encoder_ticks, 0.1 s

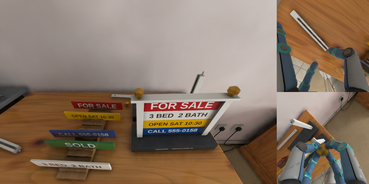R joints 60 53 -54 124 57 -88 -128, 457 -177 336, 44 11 -89, -81 -38 -44, 21, tips 0 -17 123, 17 0 123, 0 18 123, -17 0 123. L joints -42 124 -46 127 -34 -20 -32, 88 581 171, 17 13 -98, 95 22 19, 38, tips 0 26 123, 96 0 109, 0 -26 124, -96 0 109. Torso joints 580. Base. Head 26 37. Camera 155 38 428, 72 35 -60, 44 -90 0
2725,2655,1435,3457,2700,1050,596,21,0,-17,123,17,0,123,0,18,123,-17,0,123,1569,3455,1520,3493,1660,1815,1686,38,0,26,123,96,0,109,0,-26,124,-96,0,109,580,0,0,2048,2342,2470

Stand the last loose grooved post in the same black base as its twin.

2726,2655,1436,3457,2700,1050,595,6,0,-7,118,2,-2,116,0,1,114,-2,-2,116,1442,3362,1687,3472,1869,1779,1423,38,0,26,123,95,0,109,0,-26,123,-95,0,109,580,0,0,2048,2341,2471
